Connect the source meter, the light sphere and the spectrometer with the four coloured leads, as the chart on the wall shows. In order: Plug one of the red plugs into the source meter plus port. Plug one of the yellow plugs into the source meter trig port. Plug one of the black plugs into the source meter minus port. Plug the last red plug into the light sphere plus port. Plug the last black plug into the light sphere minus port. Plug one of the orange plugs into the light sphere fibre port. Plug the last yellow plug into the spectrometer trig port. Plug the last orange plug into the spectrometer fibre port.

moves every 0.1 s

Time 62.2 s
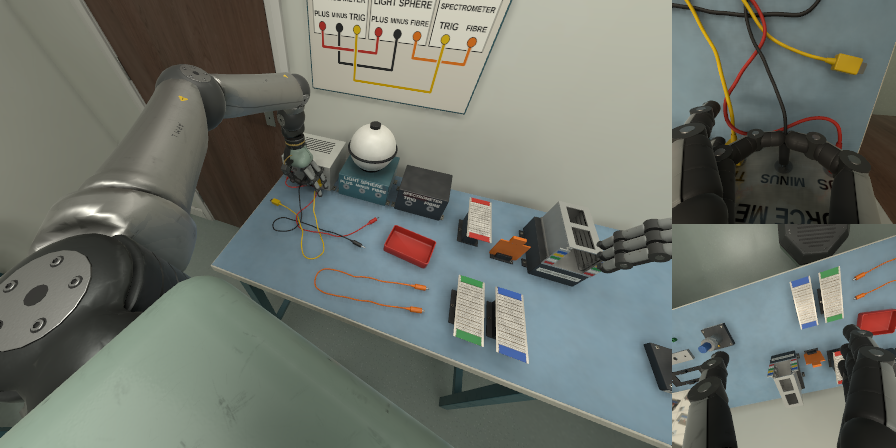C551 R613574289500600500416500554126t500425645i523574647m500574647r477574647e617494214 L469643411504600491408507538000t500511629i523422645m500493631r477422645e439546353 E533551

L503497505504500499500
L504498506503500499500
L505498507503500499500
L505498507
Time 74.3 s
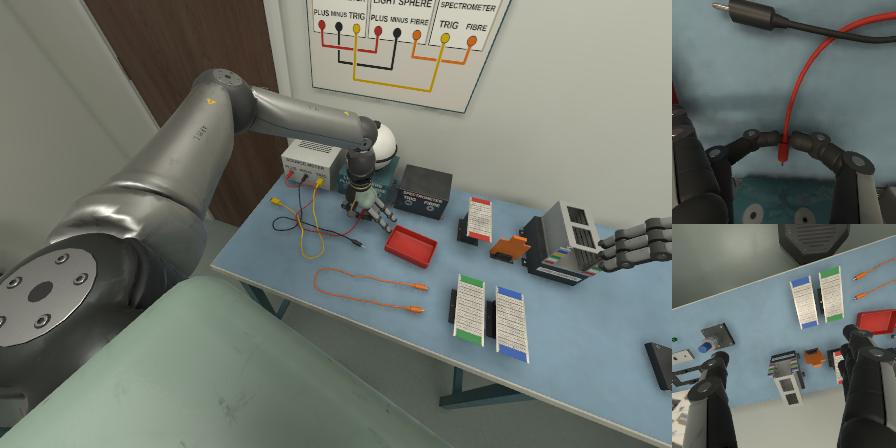C551 R613574289500600500416500554126t500425645i523574647m500574647r477574647e617494214 L519653382509600503410507543007t500515629i523397629m500490631r477397629e451547354 E533551

Lt500496500m500505500
Lt500496500m500504500
Lt500500499m500501499
Lt500499498i500501501m500504497r500501501
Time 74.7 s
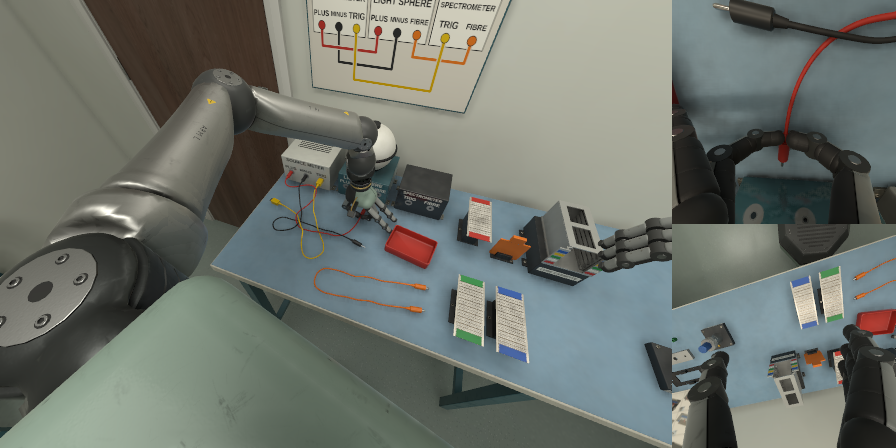C551 R613574289500600500416500554126t500425645i523574647m500574647r477574647e617494214 L519653382509600503410507543001t500512630i523397629m500493632r477397629e451547354 E533551

Lt500498497i500503503m500506496r500503503
Li500505504r500505504
L499498499t500496498i500506505m500506497r500506505
L499494499t500495498i500505504m500507496r500505504
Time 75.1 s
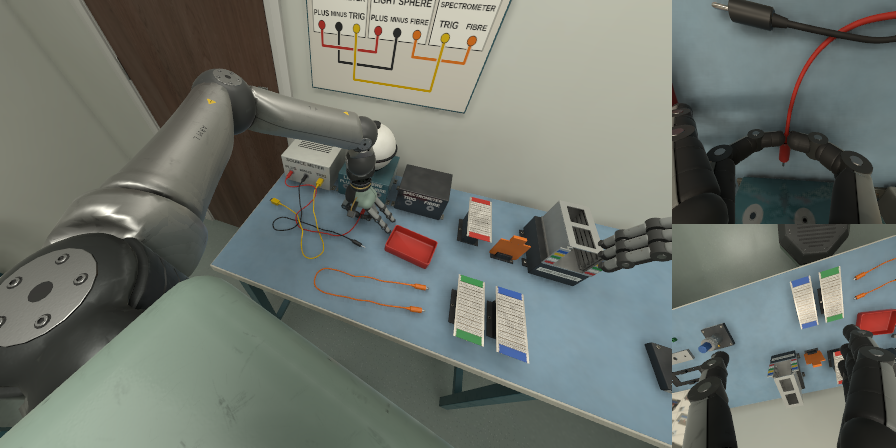C551 R613574289500600500416500554126t500425645i523574647m500574647r477574647e617494214 L519653382509600503410507543001t500512629i523402633m500494631r477402633e451547354 E533551

L499489499t500495497i500506505r500506505
L497481501t500494497i500506504m500509495r500506504
L494473503m500510494
L489470504498499501500
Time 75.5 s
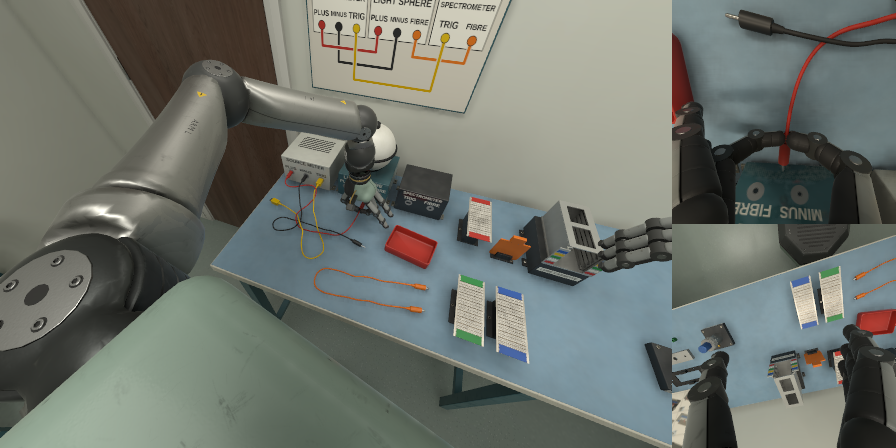C551 R613574289500600500416500554126t500425645i523574647m500574647r477574647e617494214 L517645382509600503410507543000t500512629i523409638m500494631r477409638e448543353 E533551

L484470504496498502500t500493496i500505503m500511493r500505503e493484499
L479477501496498502500t500492496i500507504m500512493r500507504e488485498
L475487496497499502500
L471494493497499502500i500506503m500513492r500506503
